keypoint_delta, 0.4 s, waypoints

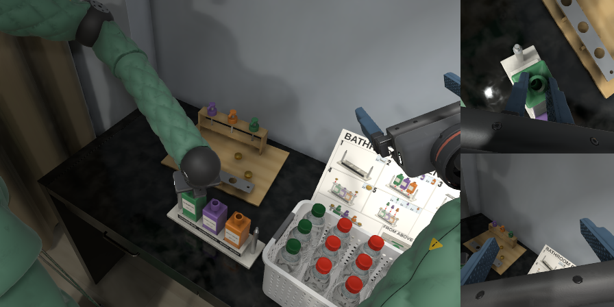R 252 267 381, -3 21 98, 89 -43 12, 110. L -64 743 607, -13 89 44, 96 0 28, 23. Base. Camera 896, 3 71 71, 100 -5 0

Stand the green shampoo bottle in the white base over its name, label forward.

R500500500 L501509500478501494522501507 B500500500
